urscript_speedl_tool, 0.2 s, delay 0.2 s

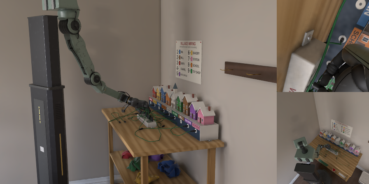R 53 554 2287, 38 29 -88, 90 10 42, 0, tips 22 40 129, 25 64 130, 8 54 76, -14 52 67. Base. Camera 613, 0 17 99, 100 2 0

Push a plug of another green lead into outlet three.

speedl(in_tool([0.020, -0.001, 0.006, 0.00, 0.00, 0.00]), a=5)
rq_move(255)
set_thumb([0.000, 0.000, 0.000])
set_index([0.000, 0.003, 0.006])
set_middle([0.000, 0.000, 0.000])
set_ring([0.000, 0.000, 0.000])
set_base([0.000, 0.000, 0.00])
